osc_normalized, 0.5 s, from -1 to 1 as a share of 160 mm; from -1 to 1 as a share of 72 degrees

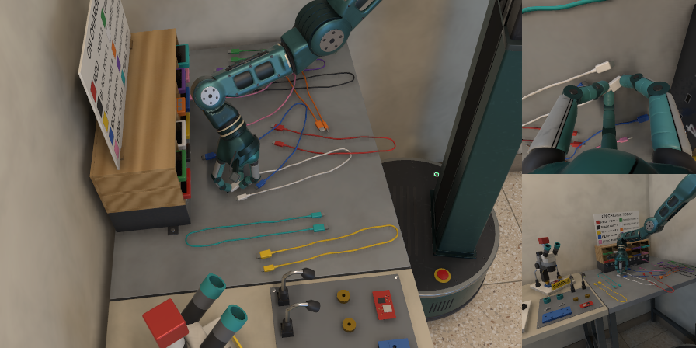R 471 299 21, 6 5 -100, 91 -42 4, 14, tips 0 -9 152, 24 14 153, -9 5 152. Base. Camera 245 1081 1058, 13 -61 -78, -99 -14 -6

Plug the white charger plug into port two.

[-0.002, -0.004, 0.092, 0.000, 0.000, 0.000, 0.98, 0.000, -0.036, 0.022, 0.027, 0.017, -0.001, 0.006, -0.005, 0.005, 0.000, 0.000, 0.000]
